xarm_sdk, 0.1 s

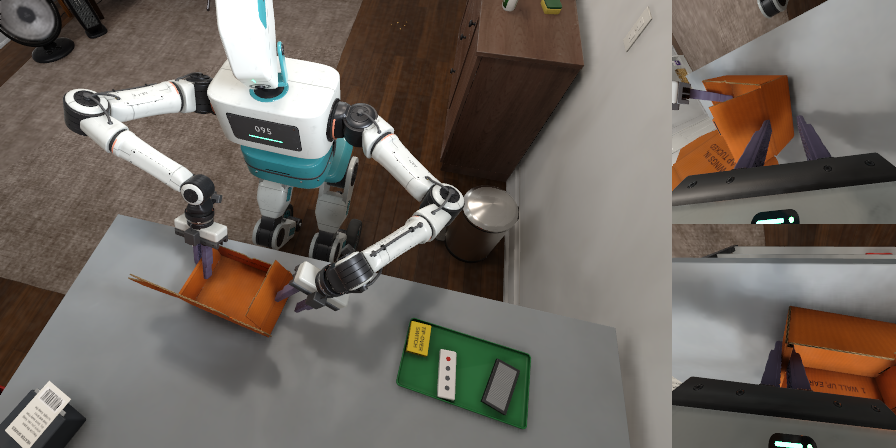R 499 -81 29, 50 -2 -87, 9 100 3, 9. L 525 191 87, 16 -58 -80, 7 81 -58, 48. Base. Camera 731 399 934, -46 -17 -87, -29 96 -3
right.set_servo_cartesian([499.0, -81.3, 29.0, 178.0, 29.8, 173.8])
right.set_gripper_position(60)
left.set_servo_cartesian([524.6, 190.9, 86.5, -144.2, 9.9, -177.6])
left.set_gripper_position(317)
base.move(0.0, 0.0, 0.0)

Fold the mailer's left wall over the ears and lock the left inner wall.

right.set_servo_cartesian([498.9, -76.7, 28.2, 179.9, 29.5, 174.9])
right.set_gripper_position(0)
left.set_servo_cartesian([522.9, 184.5, 86.8, -143.3, 9.8, -178.0])
left.set_gripper_position(332)
base.move(0.0, -0.1, 0.0)
